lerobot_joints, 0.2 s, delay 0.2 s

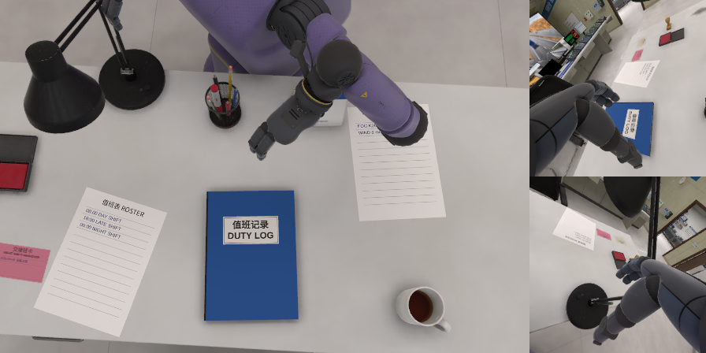R joints 152 11 -81 113 -80 97 -77, 413 16 260, 0 0 -100, 100 0 0, 83, tips 17 -11 104, 26 92 107, 7 92 107. L joints 28 88 53 120 103 -111 34, 385 431 282, 0 -4 -100, -100 -1 0, 83, tips 17 11 104, 26 -92 107, 7 -92 107. Torso joints 121. Camera 619 648 1090, -19 -20 -96, -74 67 0
{"right_j1.pos": 152.4, "right_j2.pos": 11.1, "right_j3.pos": -80.6, "right_j4.pos": 113.0, "right_j5.pos": -79.8, "right_j6.pos": 97.2, "right_j7.pos": -76.9, "right_grip.pos": 100, "right_thumb_x.pos": 16.7, "right_thumb_y.pos": -10.8, "right_thumb_z.pos": 104.2, "right_index_x.pos": 26.3, "right_index_y.pos": 91.7, "right_index_z.pos": 106.6, "right_middle_x.pos": 7.2, "right_middle_y.pos": 91.7, "right_middle_z.pos": 106.6, "left_j1.pos": 27.9, "left_j2.pos": 88.2, "left_j3.pos": 52.5, "left_j4.pos": 120.4, "left_j5.pos": 103.0, "left_j6.pos": -110.9, "left_j7.pos": 33.9, "left_grip.pos": 100, "left_thumb_x.pos": 16.7, "left_thumb_y.pos": 10.8, "left_thumb_z.pos": 104.2, "left_index_x.pos": 26.3, "left_index_y.pos": -91.8, "left_index_z.pos": 106.6, "left_middle_x.pos": 7.2, "left_middle_y.pos": -91.8, "left_middle_z.pos": 106.6, "t1.pos": 121.0}

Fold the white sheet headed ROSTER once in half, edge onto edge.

{"right_j1.pos": 152.7, "right_j2.pos": 11.1, "right_j3.pos": -80.7, "right_j4.pos": 112.9, "right_j5.pos": -79.6, "right_j6.pos": 97.1, "right_j7.pos": -76.9, "right_grip.pos": 100, "right_thumb_x.pos": 16.7, "right_thumb_y.pos": -10.8, "right_thumb_z.pos": 104.2, "right_index_x.pos": 26.3, "right_index_y.pos": 91.7, "right_index_z.pos": 106.6, "right_middle_x.pos": 7.2, "right_middle_y.pos": 91.7, "right_middle_z.pos": 106.6, "left_j1.pos": 40.1, "left_j2.pos": 87.5, "left_j3.pos": 37.4, "left_j4.pos": 119.3, "left_j5.pos": 102.2, "left_j6.pos": -107.3, "left_j7.pos": 35.9, "left_grip.pos": 100, "left_thumb_x.pos": 16.7, "left_thumb_y.pos": 10.8, "left_thumb_z.pos": 104.2, "left_index_x.pos": 26.3, "left_index_y.pos": -91.8, "left_index_z.pos": 106.6, "left_middle_x.pos": 7.2, "left_middle_y.pos": -91.8, "left_middle_z.pos": 106.6, "t1.pos": 120.3}
